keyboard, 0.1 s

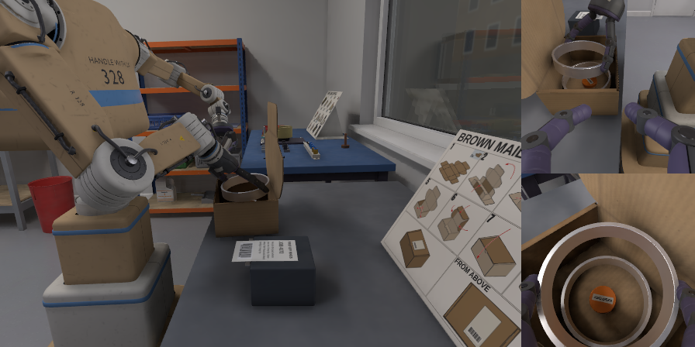R -55 262 858, 45 71 55, 77 0 -63, 126, tips 0 -75 145, 0 74 146. L -137 199 1056, 11 50 -86, -99 0 -12, 34, tips 0 25 146, 0 -25 147. Base. Camera 364, -1 26 97, 100 3 0

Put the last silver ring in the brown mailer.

R> f11 w1 k2 j1 x9
